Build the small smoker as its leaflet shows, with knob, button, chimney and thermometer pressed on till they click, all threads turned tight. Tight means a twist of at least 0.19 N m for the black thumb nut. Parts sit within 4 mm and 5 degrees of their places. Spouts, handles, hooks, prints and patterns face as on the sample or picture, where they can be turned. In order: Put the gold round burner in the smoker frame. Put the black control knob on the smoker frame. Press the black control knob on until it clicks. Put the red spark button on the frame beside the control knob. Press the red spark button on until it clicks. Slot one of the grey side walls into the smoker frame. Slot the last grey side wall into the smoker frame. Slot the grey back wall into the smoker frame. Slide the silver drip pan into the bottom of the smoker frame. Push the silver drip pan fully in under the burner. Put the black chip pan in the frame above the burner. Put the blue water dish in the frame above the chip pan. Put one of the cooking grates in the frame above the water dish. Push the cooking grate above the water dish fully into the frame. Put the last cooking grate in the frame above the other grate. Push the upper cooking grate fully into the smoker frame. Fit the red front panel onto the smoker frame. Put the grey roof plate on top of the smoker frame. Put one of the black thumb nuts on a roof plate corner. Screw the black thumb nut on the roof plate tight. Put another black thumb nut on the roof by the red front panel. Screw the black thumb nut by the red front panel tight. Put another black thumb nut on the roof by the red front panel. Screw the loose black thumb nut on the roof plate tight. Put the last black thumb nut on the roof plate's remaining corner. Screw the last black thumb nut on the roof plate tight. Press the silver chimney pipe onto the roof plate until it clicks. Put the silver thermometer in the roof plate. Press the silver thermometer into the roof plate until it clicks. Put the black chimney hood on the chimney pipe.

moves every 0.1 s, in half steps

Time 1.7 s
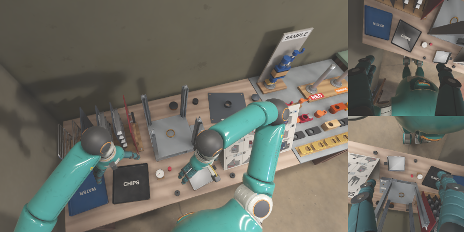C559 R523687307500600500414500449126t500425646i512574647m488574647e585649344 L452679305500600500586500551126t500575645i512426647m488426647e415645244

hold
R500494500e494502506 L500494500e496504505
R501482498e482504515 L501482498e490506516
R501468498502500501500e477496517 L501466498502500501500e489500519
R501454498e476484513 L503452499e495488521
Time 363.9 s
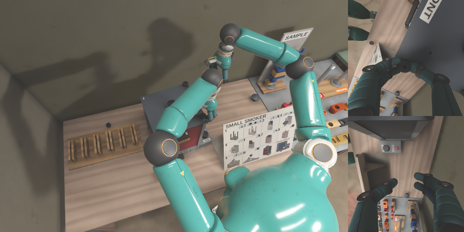C559 R551684413501600501460499592035t500473645i512525647m488525647e620646391 L533692365500600500435500576018t500517645i512482646m488483646e492629302

L502500501500602500500i500507498m500505499
L502500501500604500500t500492497i500506498
L500500500500604500500t500493498i500505499m500503499
L501500498500604500500t500494498i500504499
L501500498500604500500t500495498m500502499
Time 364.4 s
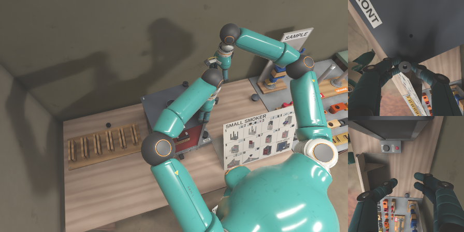C559 R551684413501600501460499592035t500473645i512525647m488525647e620645391 L533692366500600500525500597018t500518645i512482646m488482646e490634304

L501500498500604500500t500496498i500503499
L501500498500602500500m500501499
L501500498500602500500t500495498m500502499
L500500500500590500500t500491497i500506498m500504499
L498500499500576500500t500487495i500509497m500507498e496506500
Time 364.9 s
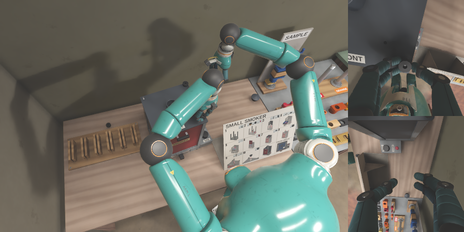C559 R551684412500600501460499592035t500473645i512525647m488525647e620645391 L534692365500600500588500548018t500518645i512482646m488483645e488640306

L497500501500554500500t500484494i500512496m500509497
L497500501500532500500t500483493i500513495m500510496
L497500501502516501500t500484494i500512496m500509497
Lt500485494i500511496
Lt500486494i500510496m500508497
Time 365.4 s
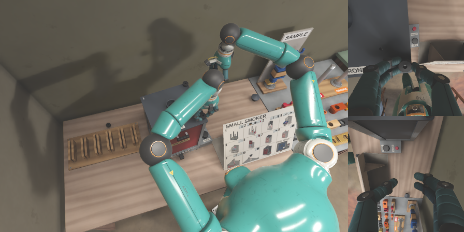C559 R552683412500600501460499592035t500473645i512525647m488525647e620645391 L534692365500600501598500522017t500517645i512483646m488483645e488640306

hold
hold
L497500501500508500500
L497500501500522500500
L497500501500556500500
L497500501500592500500
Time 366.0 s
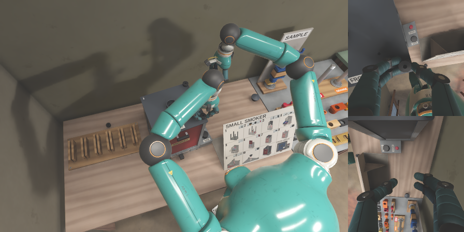C559 R552684412500600501460499592035t500473645i512525647m488525647e620646391 L534692365500600500600500503018t500518645i512482646m488483645e487642306

L497500501500610500500
L499500502500606500500t500484494i500513496
L499500502500574500500
L498500504500540500500
hold
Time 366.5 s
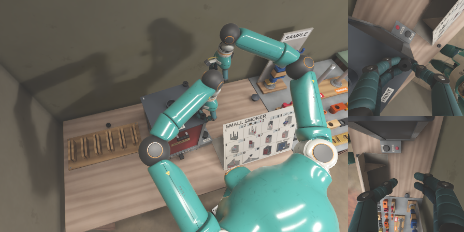C559 R551683412500600501460499592035t500473645i512525647m488525647e620646391 L533692364500600500575500433016t500517645i512481646m488487644e486646307

Lt500486494m500503499
hold
Lt500487495i500512496m500501500
L501500507502502501500t500485494i500513495m500503499
L501500507502510501500t500482492i500516494m500505498
L501500507500522500500
L501500507501554498500
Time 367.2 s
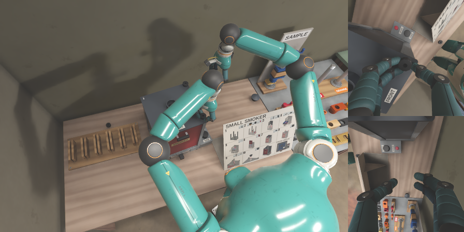C559 R551684412501600501460499592035t500473645i512525647m488525647e620646391 L533692364500600500569500428015t500517645i512481646m488488644e486646308

L502500505501580498500m500503499
L506500507501566498500
L508500506500538500500t500484493i500517494m500497501
Lt500485494i500516495m500495502
L510500507i500515495m500494502
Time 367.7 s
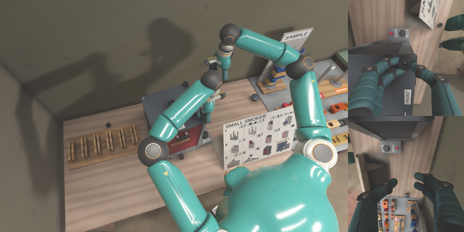C559 R551683412501600501460499592035t500473645i512525647m488525647e620646391 L532692364500600500532500405013t500516645i512480646m488492643e485648308

L510500507501504498500
Lt500486494
Li500516495m500494502
Lt500490496i500512496m500495501
Lt500496499i500504499m500498501
Lt500501500i500499500m500499500
Lt500502500i500498500m500497500
Lt500503499i500497500m500495500
Lt500503500i500495501m500493501
